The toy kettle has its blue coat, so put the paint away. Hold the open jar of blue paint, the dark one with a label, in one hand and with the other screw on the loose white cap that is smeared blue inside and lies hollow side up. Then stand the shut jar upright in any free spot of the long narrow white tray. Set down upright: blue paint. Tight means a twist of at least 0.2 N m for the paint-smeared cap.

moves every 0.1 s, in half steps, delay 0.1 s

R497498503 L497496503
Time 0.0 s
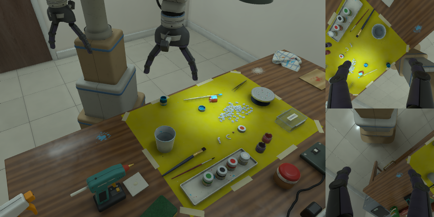C543 R417595437500600500597500476126t500426646i500574647e369507447 L506592391500600500403500524126t500575646i500426647e466497417

R497500503 L497500503
R497508503e500518500 L499508504e501524498
R499518504e499534502 L499518504e497542500
R497530503e499548502 L497528503e497554500
R499540502e500554503 L499538502e500560500
R497550503e500558503 L500548503e503564500
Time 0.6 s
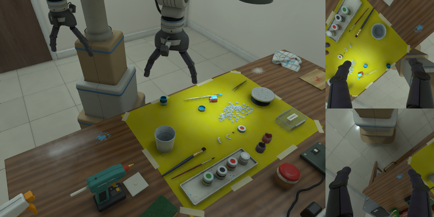C543 R417599437500600500597500476126t500426646i500574647e369513448 L506596391500600500403500524126t500575646i500426647e465504417

R499550504e502556501 L499550504e503562500
R500544503e500552500 L499544504e500558500
R497544503e500554500 L497544503e500560500
R497544503e500552500 L499542502e500558500
R497546503e500552500 L497546503e503558500
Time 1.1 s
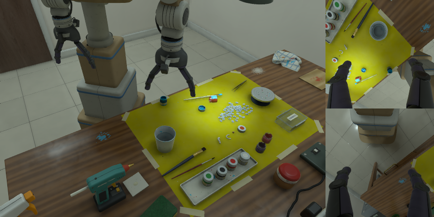C543 R417612437500600500597500476126t500426646i500574647e369528448 L506609391500600500403500524126t500575646i500426647e465520418

R500548503e502552501 L499546504e503560500
R500542503e500546500 L499540504e501552498
R499540504e501544498 L499540502e501552498
R497540503e498544499 L499542502e501554498
R497542503e498546499 L497544503e501556498
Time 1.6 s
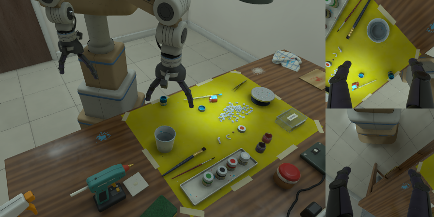C543 R417624437500600500597500476126t500426646i500574647e369541448 L506621391500600500403500523126t500575646i500426647e465534418

R499546502e501548498 L499544504e501558498
R497548503e501548498 L499546504e501560498
R497546503e501548498 L500544503e501558498
R499542504e500546497 L499542502e501554498
R500544503e501548498 L497544503e501556498
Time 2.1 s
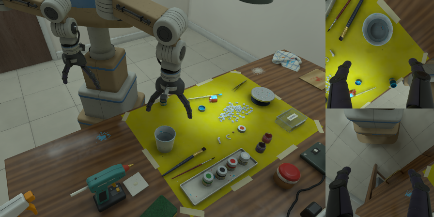C543 R417637437500600500597500476126t500426646i500574647e369553447 L506633391500600500403500524126t500575646i500426647e464548418

R499544502e501546498 L497542503e501554498
R499536502e500542497 L500536503e501546498
R497524503e498532496 L499524502e501534496
R497514503e500520497 L497512503
hold
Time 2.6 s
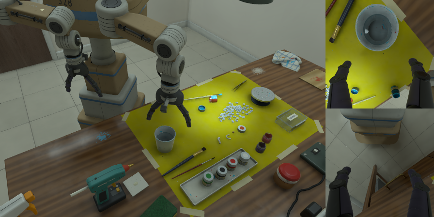C543 R417647437500600500597500476126t500426646i500574647e369564447 L506644391500600500403500523126t500575646i500426647e464560418

L500496503
hold
hold
hold
R508494491492498494500t500509500i500491500e493490497 L510496513500504500500t500491500i500510500e509494495
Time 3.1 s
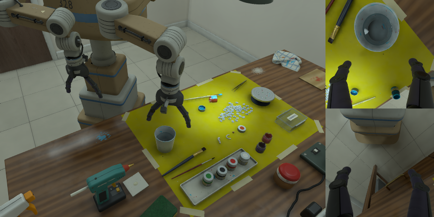C543 R417648437500600500597500476126t500426646i500574647e369565447 L506644391500600500403500524126t500575646i500426647e464561417

R516490474483496486500t500512500i500488500e482484493 L525494526500508500500t500488500i500512500e513486493
R532484448469492475500t500511500i500489500e464496494 L544492541498510499500t500489500i500511500e523478488
R546476427455488464500t500508499i500490499 L555490552498514499500t500492500i500511500e533476485
R558466416443480456500t500506500i500489500 L562490558500516500500t500494500i500511500e545472482
R562454414433472456500t500505500i500489500 L563490559500516500500t500495500i500511500e556468481
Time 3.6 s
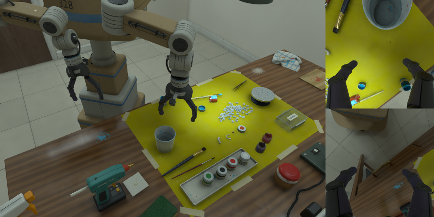C543 R426644424520595477596476486100t500441646i500557647e362563446 L516643400500600499405500532100t500560647i500442647e468557415

R562444424426466464500t500506500i500488500 L563492559501516498500t500494500i500511500e557468484
R559434437424462470500t500507500i500489500 L562490558501516498500t500493500i500511500e563468486
R550424451427456482500t500508500i500489500 L560494556501514498500t500492500i500511500e567468490
R541412459434456493500t500508500i500489500 L555496552500512500500t500492500i500511500e569470491
R543408463438452501500t500508500i500495500 L554502551500510500500t500492500i500505500e568488496
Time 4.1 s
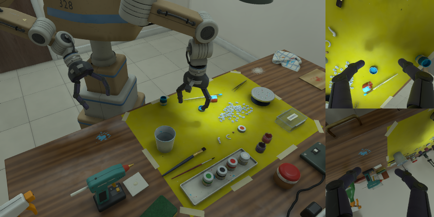C543 R441630407553563444585458533076t500450646i500542647e349565446 L530642412500600499410500543076t500550646i500458647e483549412

R546414462442452502500t500508500i500495500 L550508546t500492500i500505500
R555426457442450499500t500508500 L541510538501504498500t500492500i500504500
R563438454443452495500t500501500i500496500 L529508528501502498500t500499500i500502500
R572458453451460491500t500509499i500484497e552542503 L515504517t500494499i500512498
R575476455462470490500t500503499i500495499e566562510 Li500502500
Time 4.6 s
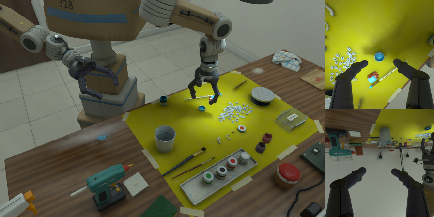C543 R457609394580531448557491582056t500461646i500533647e352559445 L542645423500600500412500548057t500539646i500466647e497549411

R562492465478482492500t500512498i500489497e567556513 Lt500495500i500499500
R542500477t500500501i500508501e551540513
R520502491t500498501
Rt500496501
hold
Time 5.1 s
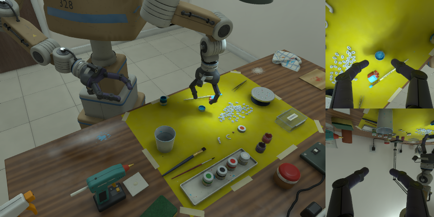C543 R469608388586521454547500588049t500466646i500531646e364569447 L543645423500600500412500548050t500534646i500467647e497549411

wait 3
R499496504
L499494504
hold
R496496505 L497496503
hold
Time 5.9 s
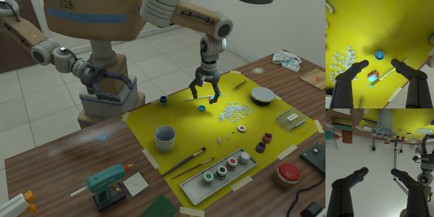C543 R469608388586521453548500588051t500466646i500533646e364569447 L543644424500600500412500548050t500534646i500467647e497549411

R497496503
L500502503t500497499i500503499
L500514503t500492498i500511498
L499530504t500497500i500504500
L497544503t500492499i500511498
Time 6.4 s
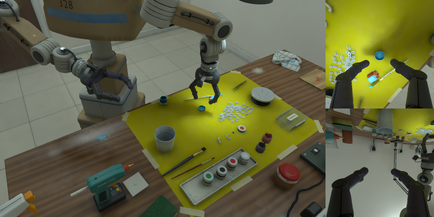C543 R469608388586521453548500588051t500466646i500533646e364569447 L543646424500600500412500548043t500530645i500471646e498550411

L500546503t500502501i500497501
L500540503
L500524503
L499508502
hold
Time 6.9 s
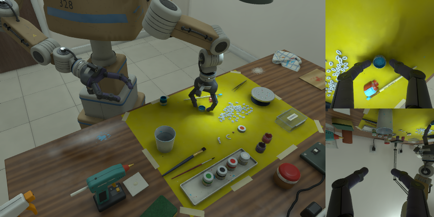C543 R469608388586521453548500588051t500466646i500533646e364569447 L543656424500600500412500548041t500530646i500472646e499559412

hold
Lt500495500i500504500
hold
Lt500495500i500505500
Lt500495500i500504500
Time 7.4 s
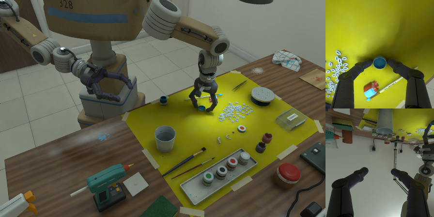C543 R469608388586521453548500588051t500466646i500533646e364569447 L543657424500600500412500548035t500526646i500474646e499559412

Lt500495500i500504500
Lt500495500i500504500
Lt500498499i500504499
Lt500492497i500512496
Lt500487495i500520492
Lt500485495i500522492
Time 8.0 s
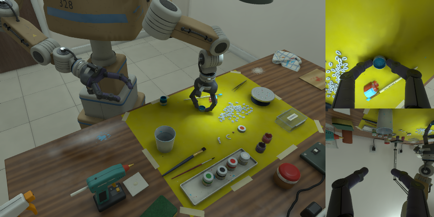C543 R469608388586521453548500588051t500466646i500533646e364569447 L543657424500600500412500548029t500522646i500477647e499559412

Lt500485495i500522492
hold
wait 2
L497488503
L497472503
L493448499
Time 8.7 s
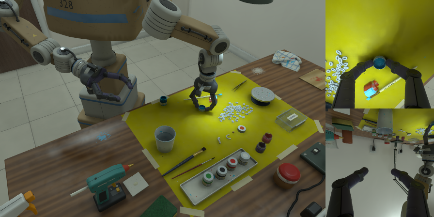C543 R469608388586521453548500588051t500466646i500533646e364569447 L543656424500600500412500548026t500521646i500479646e499558412

L482422491e480438496
L464412478
L441416462
L424428451502500501500
L416440445502500504500
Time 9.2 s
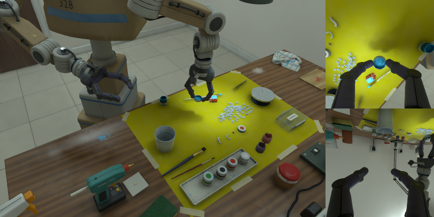C543 R469608388586521453548500588051t500466646i500533646e364569447 L534637417500600500412501548026t500521646i500479646e489544412

L410450445505500509500e442446520
L408458446507500513500e462444521
L408462446509500518500e478452518
L407462443509500518500e491464514
L409458441509500518500e504458514
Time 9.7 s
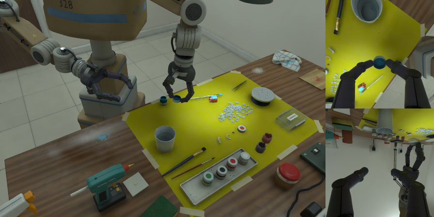C543 R469608388586521453548500588051t500466646i500533646e364569447 L511626403490599505413489548026t500521646i500479646e474530416

L411452441507500513500e510458513
L416450445504500511500e506466512
L418446446e498474512
L426450455e497480510
L432454463
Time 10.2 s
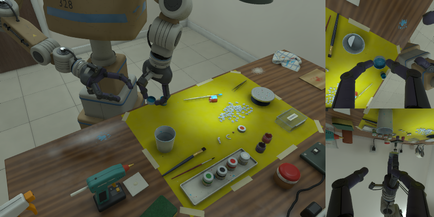C543 R469608388586521453548500588051t500466646i500533646e364569447 L489614387482598510414479547026t500521646i500479646e473521420

L438462481
L436468500
L439474515
L451482522
L468490520
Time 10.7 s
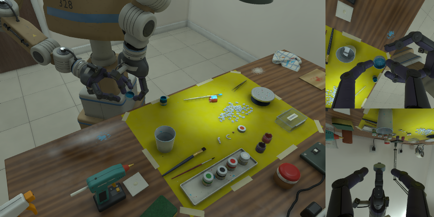C543 R469608388586521453548500588051t500466646i500533646e364569447 L475607384482598510414479547026t500521646i500479646e468516425

L486496511
hold
hold
hold
Rt500502500i500498500 L499496504
Rt500506499i500491499 L499496507
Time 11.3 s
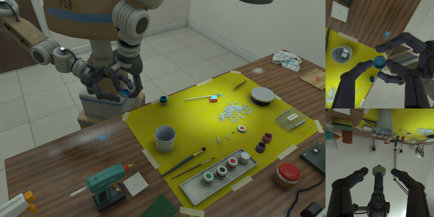C543 R469608388586521453548500588051t500466646i500533646e365569447 L471606386481598510414479547026t500521646i500479646e464515427

R497496503500502500500t500505500i500495500
Rt500505500i500496500
Rt500504500i500496500
Rt500505500i500496500
Rt500505500i500496500
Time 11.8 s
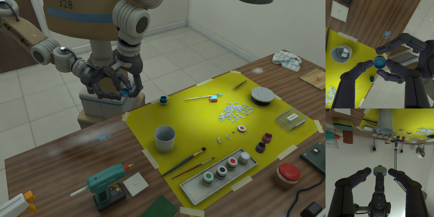C543 R469608388586521453548500587036t500473646i500526646e364569447 L471606387481598510414479547026t500521646i500479646e464515427

Rt500504500i500496500
Rt500504500i500496500
Rt500502499
Rt500508497i500488496
Rt500513495i500480493
Rt500515495i500478492
Lt500489496i500516495
Rt500515495 Lt500496499i500506499
Lt500501500i500499500
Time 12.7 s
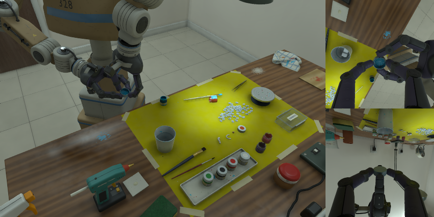C543 R469608388586521453548500588026t500479645i500522646e364569447 L471606387482598510414479547026t500521646i500478646e464515427

Lt500503500i500497500
Lt500505500i500496500
Lt500509500i500493500
Lt500507500
hold
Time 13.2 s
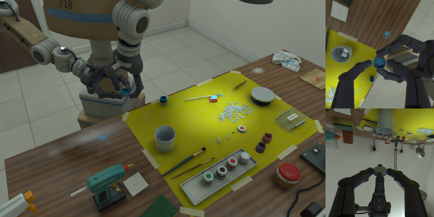C543 R469607388586521453548500587026t500479645i500522646e364569447 L471606387481598510414479547037t500527646i500473646e464515427

L497494503i500499500
L502482501
L506464499
L511438496e536464509
R499498504504500498500 L514418496e550452515
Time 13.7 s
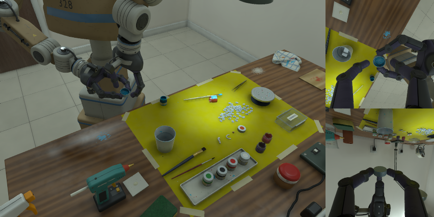C543 R469608388586521453548500587026t500479645i500522646e364569447 L471603386481598510414479547045t500531646i500470646e465514428

R499496504528506484500 L513424497e545462511
R497496503556514468500 L508448499501494498500e532480505
R497496503581520455500 L502474501508468496500e524488502
R499498502595524446500 L499488502513436493500e518494499
R499496502599524444500 L497496503518408491500e514496499
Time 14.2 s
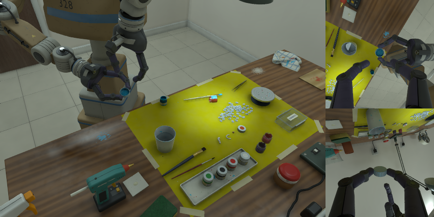C543 R469608388586521453552470580026t500479645i500522646e363573448 L474588385482598510412479544045t500531646i500470646e473504431

R497498503601524442500 L499498504519392489500
R499496504601524442500 L499498504520384488500e510498498
R499496504602524444500 L499498504523382488500e505504494
R497496503602526444500 L499498502523382488500
R497496503601526442500 L497498503523384488500e502506494
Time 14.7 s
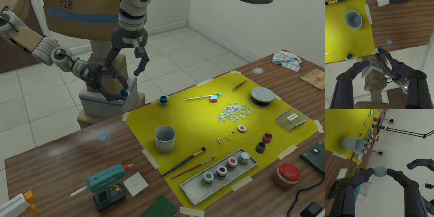C543 R469608388586521453524403499026t500479645i500522646e362584452 L474588385481598510415489448045t500531646i500470646e475503432

R499498504601524442500 L499496504521384486500e499508494
R500496503601524442500 L499496504521382486500
R499496502602524444500e516516513 L499496504522382489500e505504497
R497498503599524444500e507504503 L499498504522382489500e501508493
R499494504590522449500e503498500 L497498503523382488500
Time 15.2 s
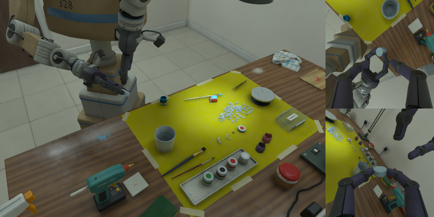C543 R469608388586521453472443423026t500479645i500522646e366593458 L474588385481598510501510401045t500531646i500470646e475503432

R499496504575520458500e503496500 L497498503523382488500e504504495
R502496504544512474500 L499496504519396489500
L497500503516414490500i500499500e498510493
R501496506 L496512505509448495500
R496498502500500500500 L497498503500498500500
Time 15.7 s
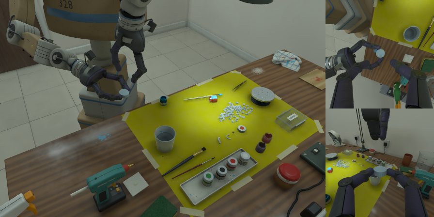C543 R469608387586521453452499412026t500479645i500522646e366593458 L474588385481598510574521436045t500531646i500470646e475502433

hold
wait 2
R500496503
hold
Re491480485 L500496503
Re483468476
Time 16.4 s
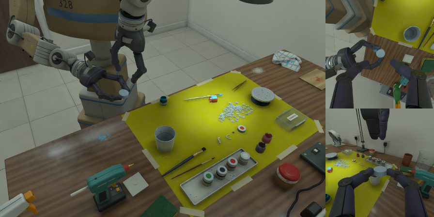C543 R468608387586521453452499412026t500479645i500522646e366593458 L474588385481598509575521437046t500531646i500469646e475502432

Re482464475
Re488464477
Re492460478
Re495460481
hold
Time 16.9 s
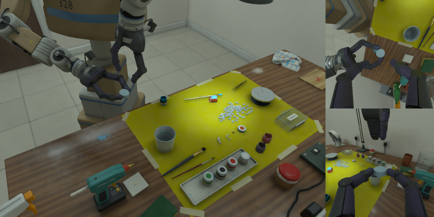C543 R469608387586521453452499412026t500479645i500522646e362585453 L474588385481598509575521437046t500531646i500469646e475502433

hold
hold
L496508505501496498500
L493522505503490497500e487520487
L489542504504480498500e478532480
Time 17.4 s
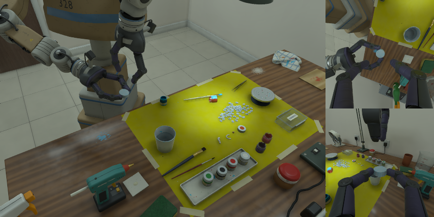C543 R468608387586521453452499412026t500479645i500522646e362582451 L474589385481598510575521438046t500531646i500469646e475503432

L486556504505474497500i500501500
L486558504504478495500t500496499i500506499
Rt500514495i500478491 L488550506503486497500t500500501i500501500e477538481
L491536508t500497500i500505500e480534484
L494526508500498500500t500496501
